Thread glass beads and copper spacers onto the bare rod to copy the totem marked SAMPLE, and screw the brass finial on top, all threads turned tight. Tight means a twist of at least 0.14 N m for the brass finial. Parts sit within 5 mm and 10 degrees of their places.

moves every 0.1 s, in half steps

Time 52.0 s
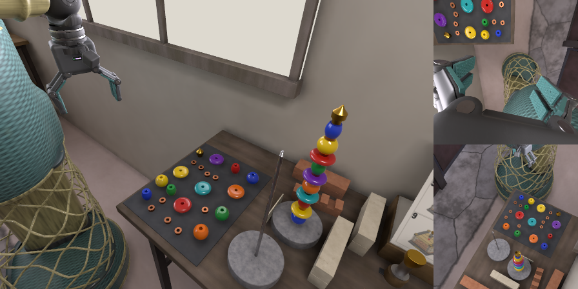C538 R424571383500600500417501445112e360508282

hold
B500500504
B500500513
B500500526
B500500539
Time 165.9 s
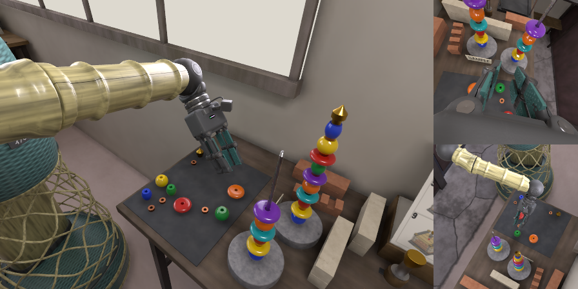C538 R508599363547575454430500429030e421528288

R462536595500496502500
R461538593500496502500
R461540593500496500500
R461544591500496500500
R460546589500496500500e530524563
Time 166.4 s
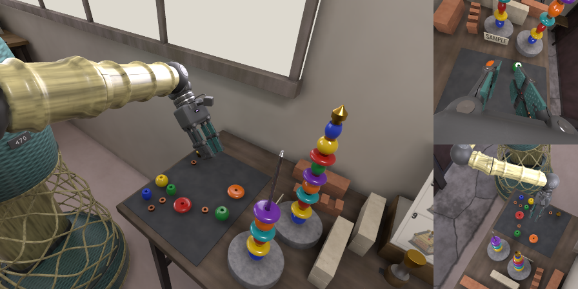C538 R498610388549575455432500426030e429531304

R458548587500496500500e530528561
R457550585500496500500
R457554583500496500500
R456558577
R458560569502496502500
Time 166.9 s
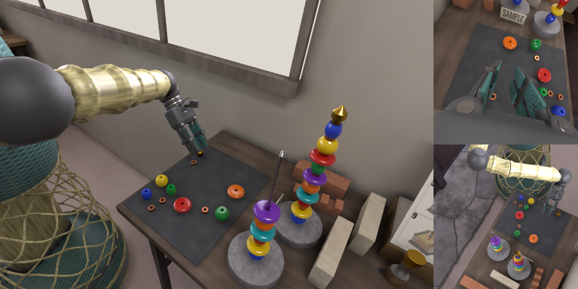C538 R487624410550575457435500424030e437539323

R465552553
R473538535e511528532
R485520518500500500500e507520513
Re503508503
hold
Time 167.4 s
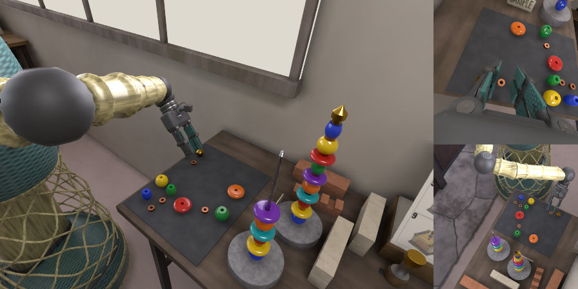C538 R482631416550575457436500424030e439545330

hold
R505514495
R508532492
R510542492
R508542492
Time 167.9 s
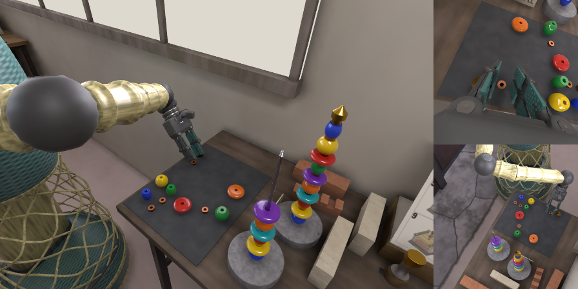C538 R484638415550575457435500424030e440547330

R505534495
R503524495
R502512498
hold
R500500500
R500500500500500500484
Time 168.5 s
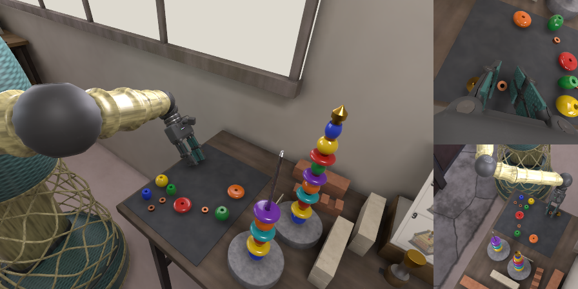C538 R485643414550575457436500424030e441550330

hold
hold
hold
hold
R500500502500500500493
R500500502500500500504
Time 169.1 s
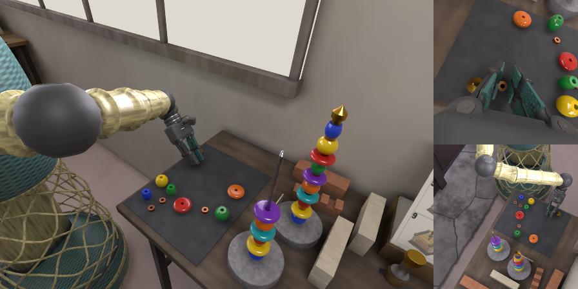C538 R485643414550575457436500424018e441550330

hold
hold
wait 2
R500480498
R501456496
R504426491e489464478
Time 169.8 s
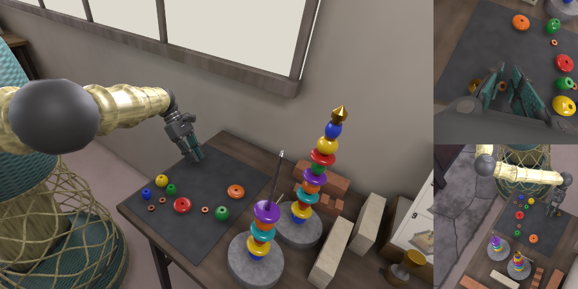C538 R485638414550575458436500423019e440548329

R507410486
R511402477500502500500
R516398470
R520400463500502500500e474448459
R523404456500504500500e474454457
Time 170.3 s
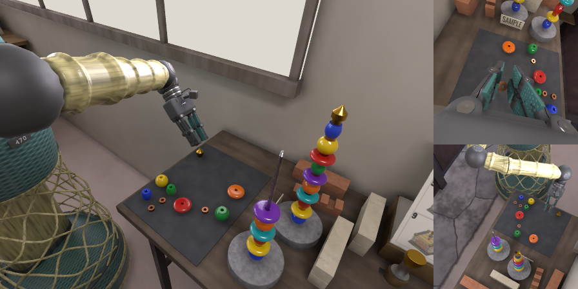C538 R488612407550575457435500424019e434533320

R526408449e474458455
R527410447498502500500
R530414442498502500500
R531418438500504500500
R532422433500504500500
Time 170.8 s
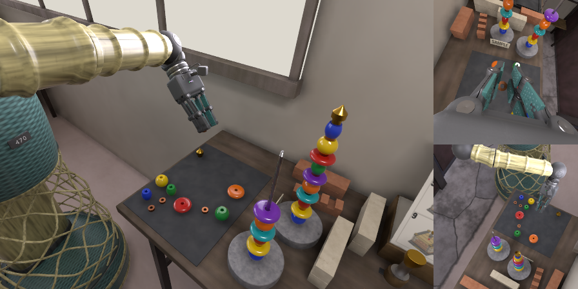C538 R496589392549576456433500426019e426522307

R536424431500504498500e469474454
R536428431e472480455
R537430428500504500500e472480457
R538434424e470480459
R540438421498504500500e470484459
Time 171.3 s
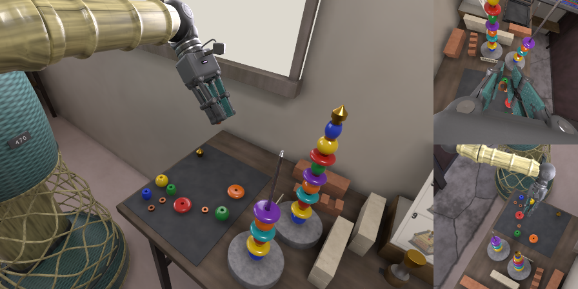C538 R506570372547576455431500428019e418516295

R539442420e473488463
R541444419500502498500e476490464
R543448415500502498500e478494466
R544454412
R546462410500502498500
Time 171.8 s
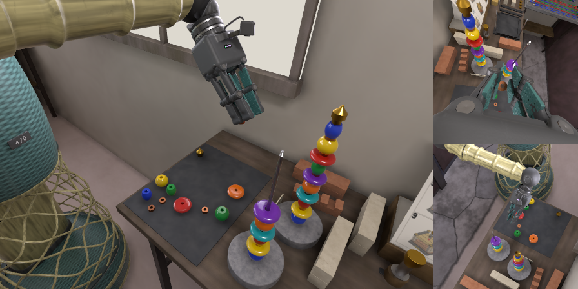C538 R515556352546576454429500429019e412514286

R546466410500504498500
R544474412
R543482417
R534492433
R524500450
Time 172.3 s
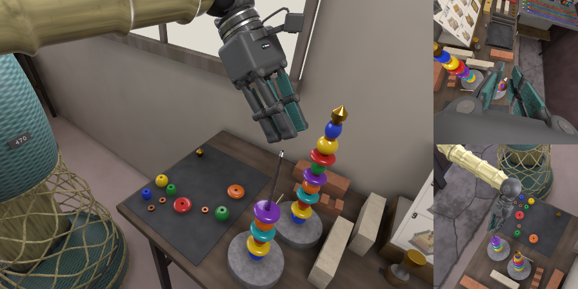C538 R528549327546576453428500431019e408515279

R513502475
hold
hold
hold
hold
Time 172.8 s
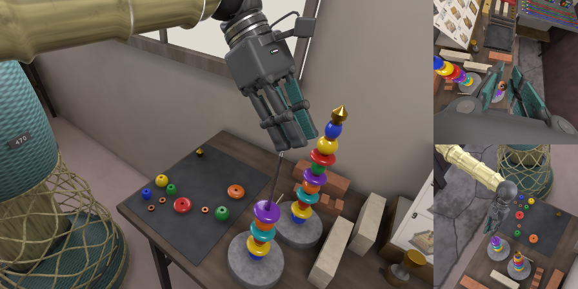C538 R530550323546575453428500431019e408516278

hold
R500502502
R500508500e503510497
R500512500
R500516500
R498516500
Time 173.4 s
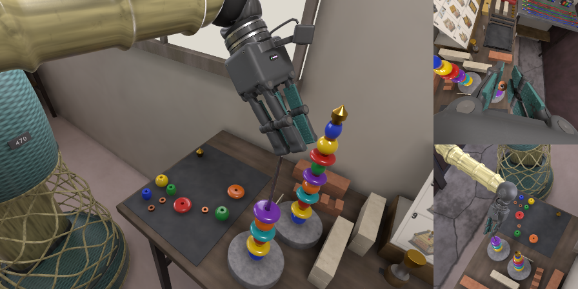C538 R530552323546575453428500431019e408518278

R498518502
R500524500
R500538500
R500562500
R500584500e511538485
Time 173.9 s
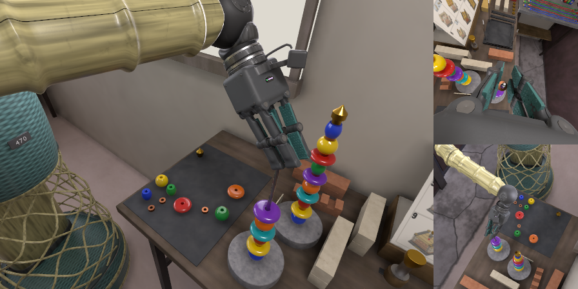C538 R530561323546575453428500431019e409521276

R500600500e515546484
R500602500e513544487
R498586502e512538491
R498568502
R498544500
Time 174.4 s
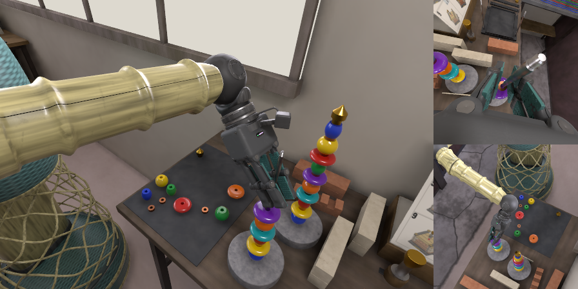C538 R530585323546575452428500431019e413532273

R498528502500500502511
R500512502
R500504502
hold
hold
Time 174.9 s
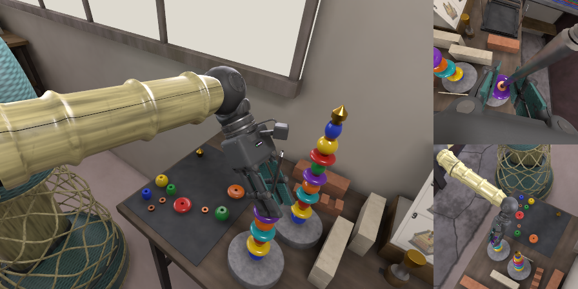C538 R530589323545575453428500431030e413533273

hold
R482492518
R461490537500500500512
R438500555e493490497
R425520560500502500500e498498498
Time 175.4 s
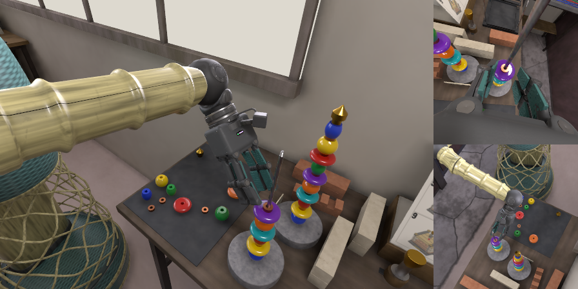C538 R520589332546575453428500431042e412531273

R421540561500508500500e506502507
R419550559500514500500e514504515
R419554561500516502500e522510524
R421556561500518502500e527516531
R423560560500522502500e531514540
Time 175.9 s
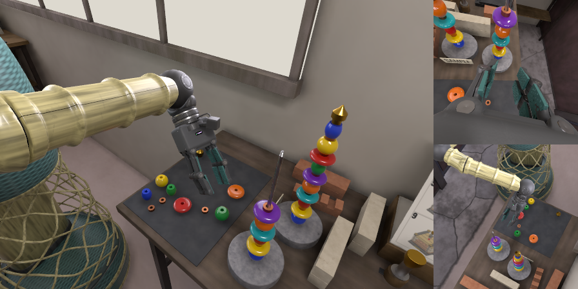C538 R499603348540575447420501440042e416533277

R424560564500522502500e530486559
R426558566498522500500e532480569
R429558567498522500500e530470579
R431562569500520502500e533480583
R433560568500520502500e530478590
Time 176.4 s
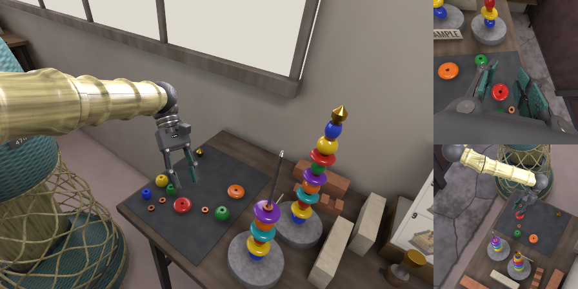C538 R480619366529575440410500457042e424528295

R436560570500518502500e531494585
R439556569502512502500e531514573
R451546558502506502500e526524552
R466534542
R483518524
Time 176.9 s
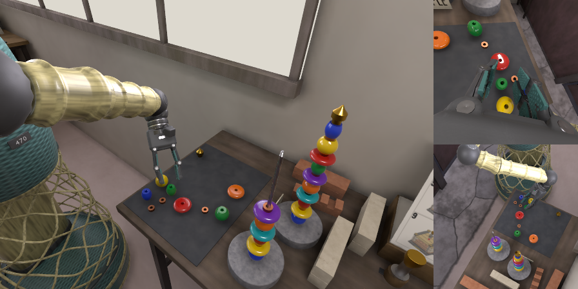C538 R467631381524575438407500464042e431530313

hold
hold
hold
hold
R503514493
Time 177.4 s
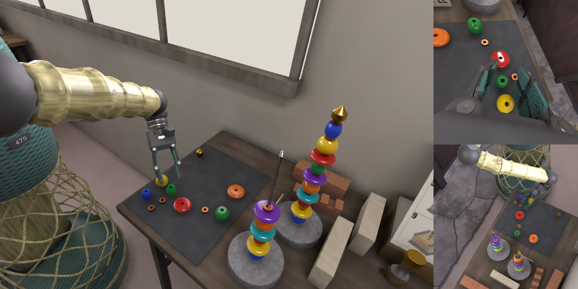C538 R467632381524575439407500464042e432531313

R505530487
R505540487
R504540489
R503532493
R503522495
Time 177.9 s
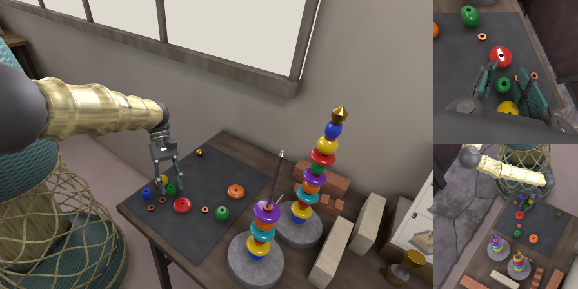C538 R469641378524575439407500464042e433536313

R502512498
hold
hold
R498498500500500500484
hold
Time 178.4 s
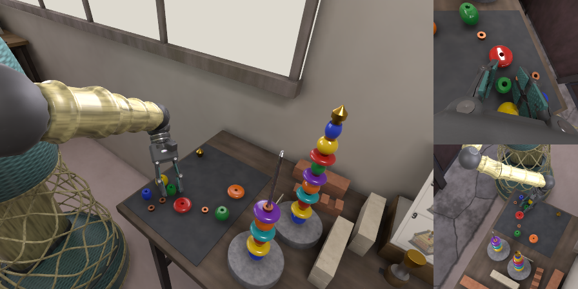C538 R468642378524575439407500464032e434537313

R500500500
hold
hold
R500500500500500500494
hold
hold
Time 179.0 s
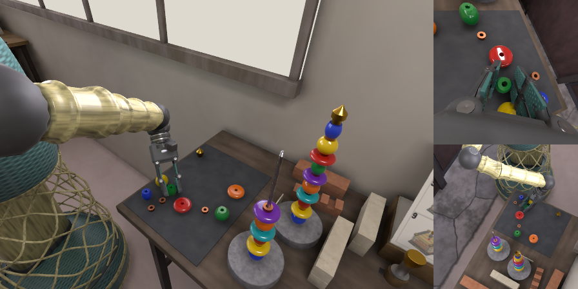C538 R469642378524575439407500464030e434537313

R500480500
R502458498
R505430495e482462482
R510412492e476454477
R515400486500496500500e468442474
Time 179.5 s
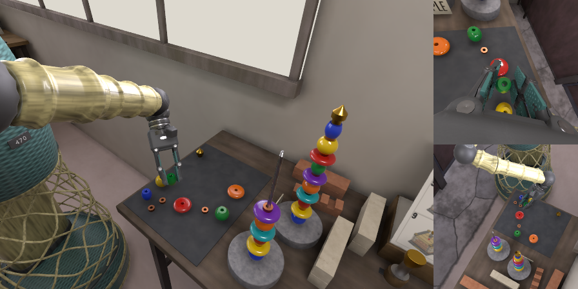C538 R470626376524576439407500463030e430529309

R520400481498494500500e465442473
R526400478498492500500e462446469
R531402475500490500500e462450467
R536404469500488500500e459452464
R540408467500488498500e462458466
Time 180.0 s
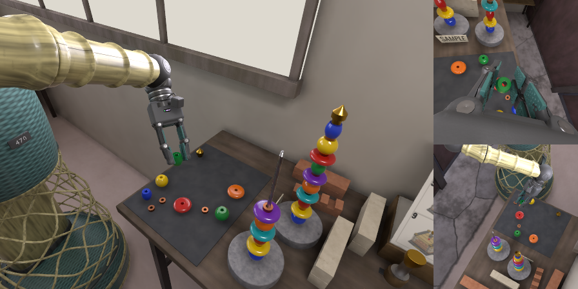C538 R477602370529576441410500456030e419515300

R541412464500488498500e462464466
R545414461500488500500e464468465
R548414459500486500500e464472467
R552418456500486498500e466476467
R555422453498488498500e471484470
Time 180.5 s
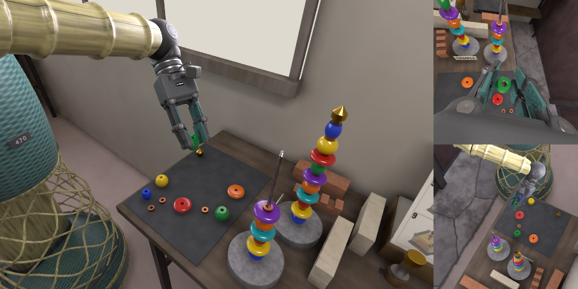C538 R491577358537575446417500444030e410507291

R557426451498488500500
R559430450500486500500
R562432447500486498500
R564436445500488498500
R565440443500490498500
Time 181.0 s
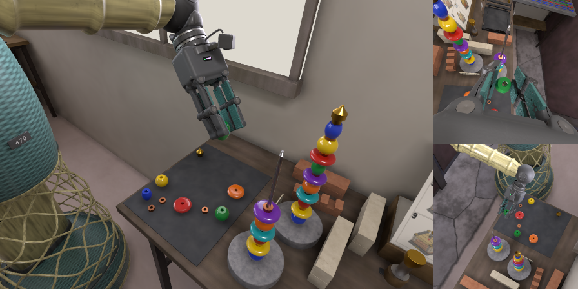C538 R505560345542576449423499436030e403504284

R569448442500490498500
R570454439500490498500
R572466437500492498500e506518489
R570476439
R557490451500498498500
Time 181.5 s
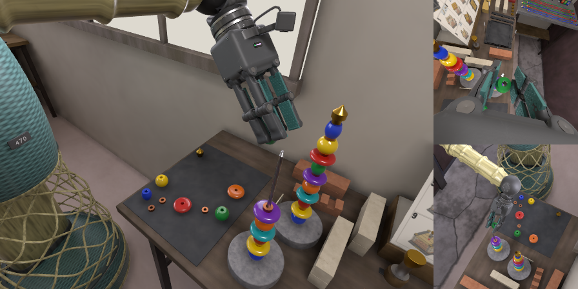C538 R526549327545576453428500431030e404507282

R540500467
R519502484
hold
R500500502
hold
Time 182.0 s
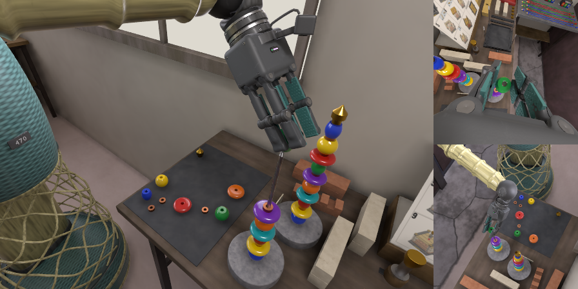C538 R530549324546575453428500431030e405509282

hold
R498504502
R498508502
R498512502
R498514502
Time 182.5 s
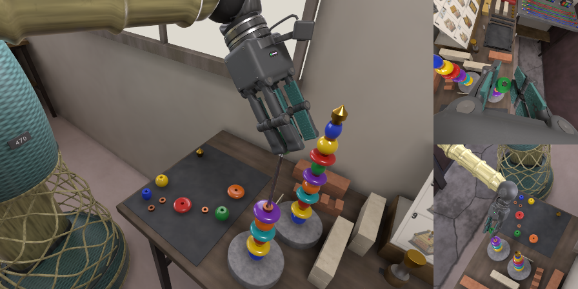C538 R529551324546575453428500431030e405509282

R500516500
R500518500
R500524500
R500534500
R500556502
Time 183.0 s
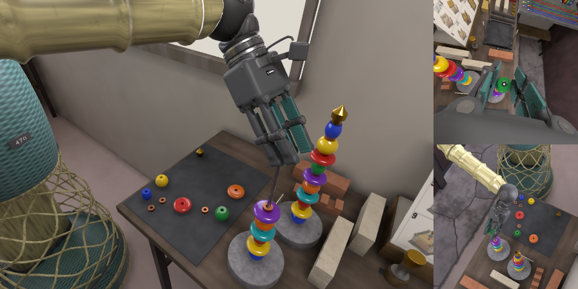C538 R530558324546575453428500431030e406511280

R500578502
R500592500e515540484
R498598500e517544484
R498584500e514536489
R498564502
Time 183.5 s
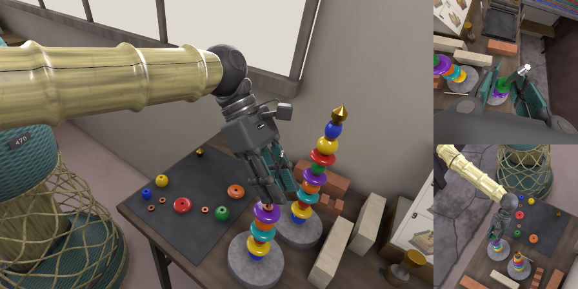C538 R530582324546575452428500431030e410520277

R498540502
R498528502500500500512
hold
R500502502
hold
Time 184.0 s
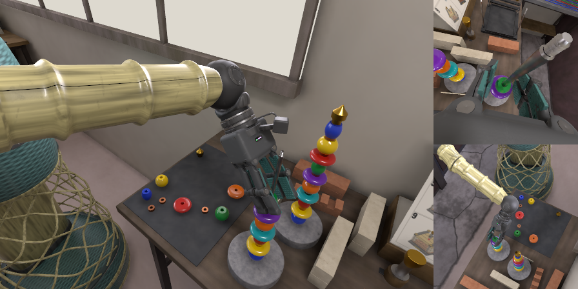C538 R530587324546575452428500431042e411523277

hold
R500500500
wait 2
R485494516
R468492532500500500488
R454498551
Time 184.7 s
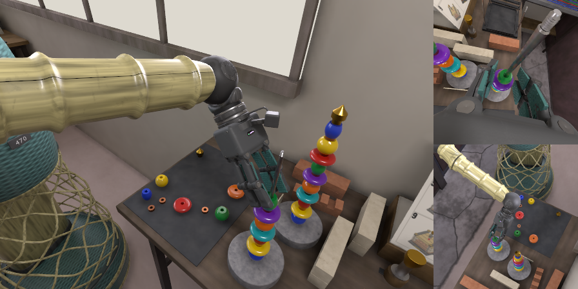C538 R525586328546575452428500431036e411521277

R450514560500498500500
R453540564500492502500e507506505
R458560559500486502500e510520500
R459574554500480502500e511526495
R461576554500478500500e509526494
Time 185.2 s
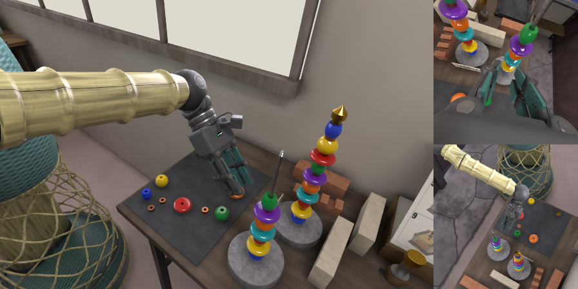C538 R513599345551575458437500422030e412523278

R458576552500476500500e508528492
R458578550500474500500
R457578544502474502500
R454576543502476502500
R452574541500480500500e513534495
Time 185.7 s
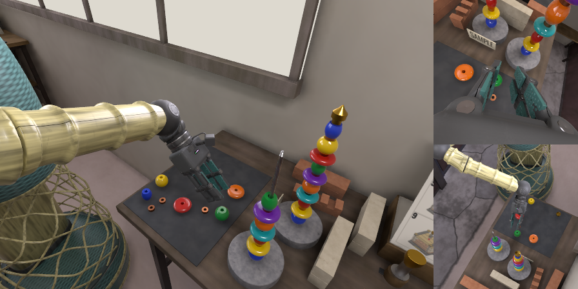C538 R502620357559575471456500410030e414531276

R453570537500484500500e514534497
R461558527e513528501
R471540519e511520504
R484518510
R493506506
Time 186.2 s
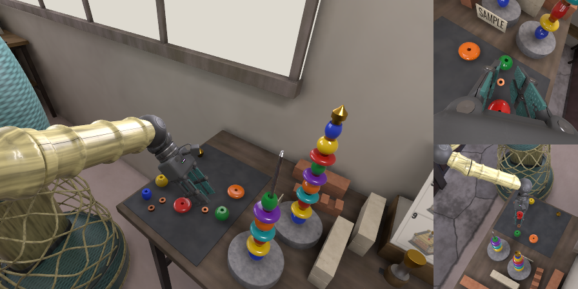C538 R494631363561575474460500408030e418537277

hold
R500500500
R502500500500498500500
hold
R504506499
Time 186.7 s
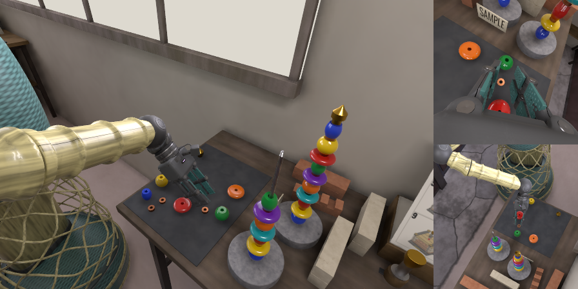C538 R494632363561575474461500408030e418537277

R510520498
R513536495
R513542495
R509538496
R506530499
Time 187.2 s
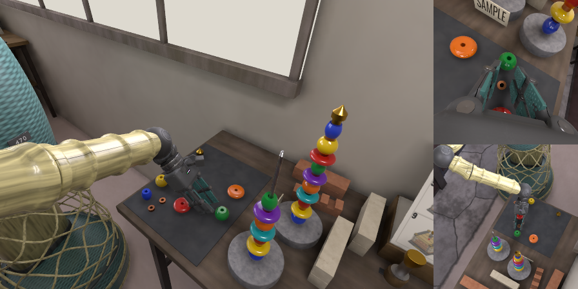C538 R497641362561575474461500408030e420542278

R504518499e503516497
hold
hold
hold
R498500502500500500484
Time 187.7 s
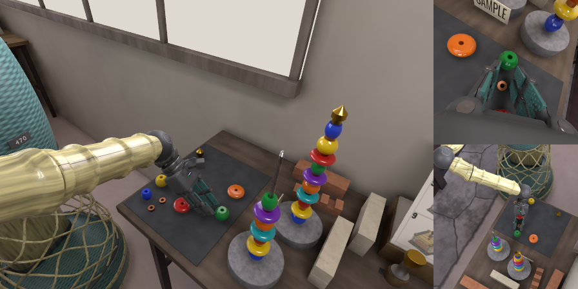C538 R498642361561575474461500408030e421544278

hold
hold
hold
hold
R500500500500500500493
R500500500500500500504
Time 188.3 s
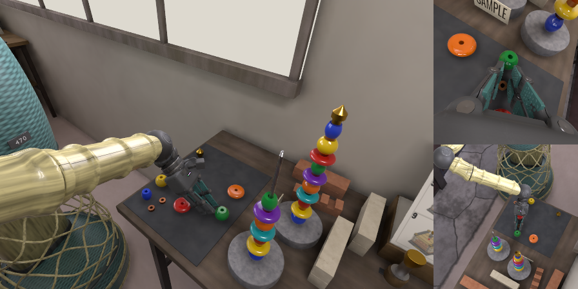C538 R497642362561575474461500408018e421544278

hold
hold
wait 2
R500480500
R502456500
R503428497500502500500e482460494
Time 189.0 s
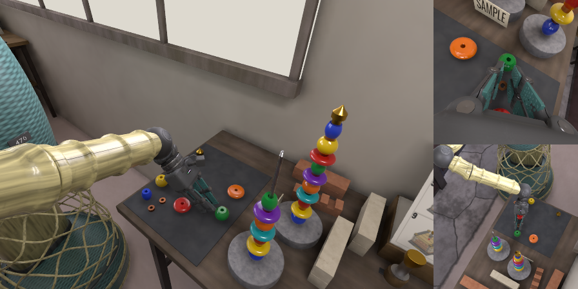C538 R498638361561575474461500408018e420541278

R505410495500504500500e478454493
R508400490500508502500e474444493
R511394487500510500500e475444499
R515394484500512500500e475446499
R520396479498514500500e476448503
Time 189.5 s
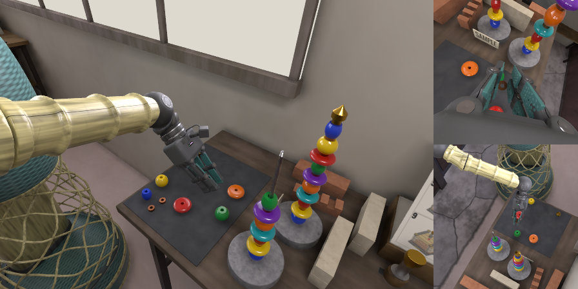C538 R500612358559575470455500411018e413527276

R523398474498514500500e479454505
R523400474500516500500
R526402472500516500500
R528402467500516500500
R533404464498516498500
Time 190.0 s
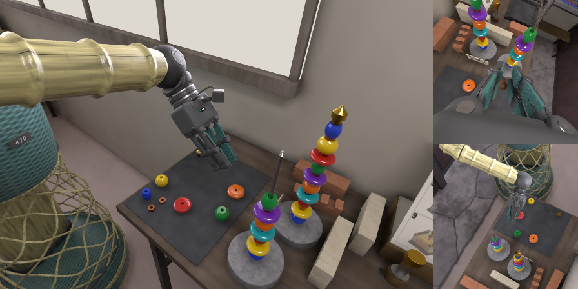C538 R506585351554576463443500418018e407515278

R534406460498516498500e488472509
R538410459500516500500
R541412454500514500500
R544416449498514498500
R546422449500512498500
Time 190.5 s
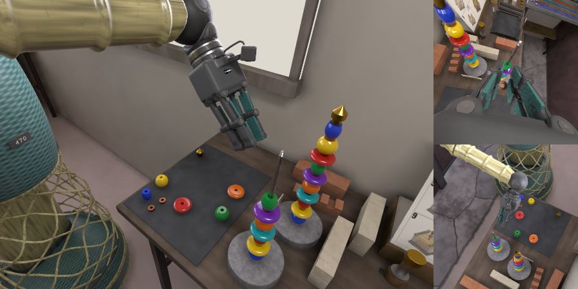C538 R516563340548576456433500426018e404508280

R551434444500508498500
R554448439498506498500
R546470447
R534490462
R518500480
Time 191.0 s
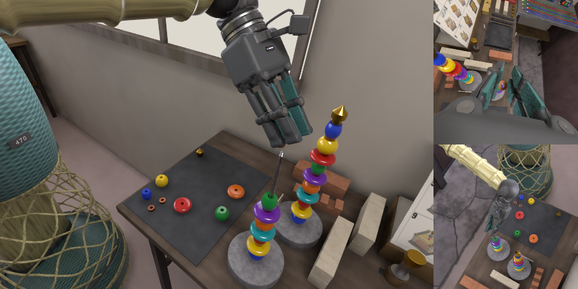C538 R529549325545575453428500430018e405507282

hold
hold
hold
hold
hold
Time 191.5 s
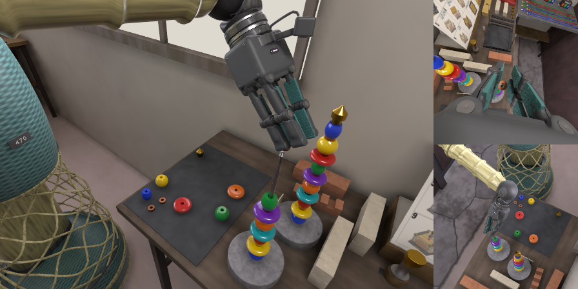C538 R530549324546575452428500430018e405508282

R500504500e503510495
R500508500
R500512500
R500514500
R498514500
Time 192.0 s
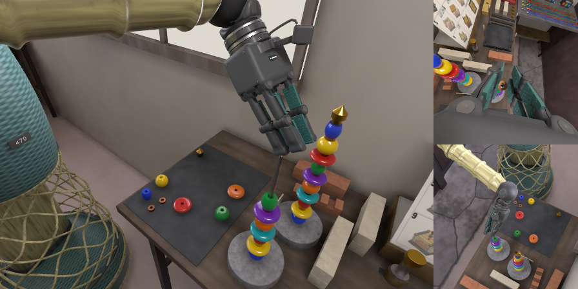C538 R530552324546575452428500430018e406509281

R500516500
R500518500
R500524502
R500540502
R500556500
